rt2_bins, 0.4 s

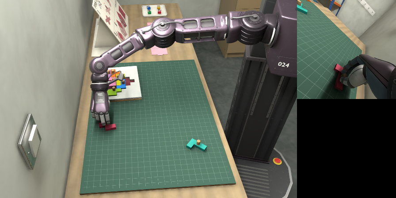R 374 -627 35, -1 0 -100, 96 29 -1, 6, tips 13 29 105, 20 48 105, 6 47 106, -8 34 52, -18 33 47. Base. Camera 1039 -305 788, -72 -18 -67, -23 97 -1

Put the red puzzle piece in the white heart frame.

0 117 128 162 127 127 92 255 128 128 128 128 128 128 128 128 128 128 128 128 128 128 128 128 128 128
